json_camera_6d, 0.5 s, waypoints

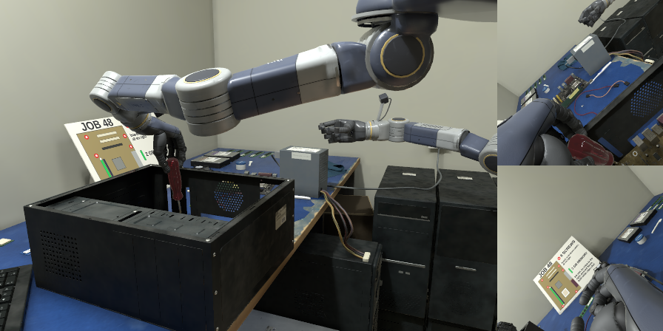R 236 -112 1229, -85 18 -49, -52 -20 83, 8, tips 18 31 106, 18 63 108, 7 44 74, -10 40 66, -21 39 60. L -190 0 976, 11 93 35, -56 35 -75, 23, tips 15 -29 124, 20 -68 125, 4 -66 125, -13 -62 121, -28 -65 109. Base. Camera 411, -2 -97 -24
{"right": {"position": [0.236, -0.112, 1.229], "rotation": [-0.052, -0.962, -0.268, -0.522, -0.203, 0.829], "gripper": 0.008, "thumb": [0.018, 0.031, 0.106], "index": [0.018, 0.063, 0.108], "middle": [0.007, 0.044, 0.074], "ring": [-0.010, 0.040, 0.066], "little": [-0.021, 0.039, 0.060]}, "left": {"position": [-0.190, 0.000, 0.976], "rotation": [0.823, 0.113, -0.557, -0.557, 0.354, -0.752], "gripper": 0.023, "thumb": [0.015, -0.029, 0.124], "index": [0.020, -0.068, 0.125], "middle": [0.004, -0.066, 0.125], "ring": [-0.013, -0.062, 0.121], "little": [-0.028, -0.065, 0.109]}, "base": [0.000, 0.000, 0.000]}

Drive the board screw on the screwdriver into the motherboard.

{"right": {"position": [0.235, -0.112, 1.230], "rotation": [-0.052, -0.962, -0.268, -0.522, -0.203, 0.829], "gripper": 0.008, "thumb": [0.018, 0.030, 0.106], "index": [0.018, 0.063, 0.108], "middle": [0.007, 0.044, 0.074], "ring": [-0.010, 0.040, 0.066], "little": [-0.021, 0.040, 0.060]}, "left": {"position": [-0.194, -0.004, 0.971], "rotation": [0.824, 0.112, -0.555, -0.555, 0.350, -0.754], "gripper": 0.008, "thumb": [0.019, -0.066, 0.107], "index": [0.020, -0.042, 0.114], "middle": [0.005, -0.053, 0.119], "ring": [-0.013, -0.063, 0.121], "little": [-0.028, -0.066, 0.109]}, "base": [0.000, 0.000, 0.000]}
